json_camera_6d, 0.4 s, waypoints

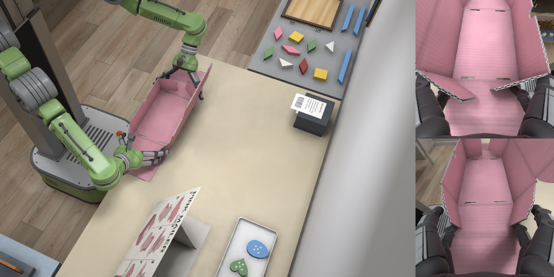R -222 31 1326, 29 -28 92, 92 34 -19, 126, tips 18 -81 142, 18 86 139, -18 61 149, -18 -61 149. L -112 -180 1471, -26 91 32, -93 -33 18, 126, tips 18 92 137, 18 -98 133, -18 -61 144, -18 57 144. Base. Camera 1179, 2 -53 -85
{"right": {"position": [-0.222, 0.031, 1.326], "rotation": [0.256, -0.898, -0.358, 0.923, 0.337, -0.185], "gripper": 0.126, "thumb": [0.018, -0.081, 0.142], "index": [0.018, 0.086, 0.139], "middle": [-0.018, 0.061, 0.149], "ring": [-0.018, -0.061, 0.149]}, "left": {"position": [-0.112, -0.180, 1.471], "rotation": [-0.268, 0.252, -0.930, -0.927, -0.329, 0.178], "gripper": 0.126, "thumb": [0.018, 0.092, 0.137], "index": [0.018, -0.098, 0.133], "middle": [-0.018, -0.061, 0.144], "ring": [-0.018, 0.057, 0.144]}, "base": [0.000, 0.000, 0.000]}

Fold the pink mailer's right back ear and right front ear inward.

{"right": {"position": [-0.215, 0.019, 1.334], "rotation": [0.256, -0.897, -0.361, 0.923, 0.337, -0.184], "gripper": 0.116, "thumb": [0.018, -0.063, 0.149], "index": [0.018, 0.065, 0.148], "middle": [-0.018, 0.040, 0.148], "ring": [-0.018, -0.040, 0.148]}, "left": {"position": [-0.116, -0.173, 1.479], "rotation": [-0.262, 0.260, -0.930, -0.926, -0.338, 0.166], "gripper": 0.126, "thumb": [0.018, 0.090, 0.138], "index": [0.018, -0.094, 0.136], "middle": [-0.018, -0.066, 0.144], "ring": [-0.018, 0.054, 0.145]}, "base": [0.000, 0.000, 0.000]}
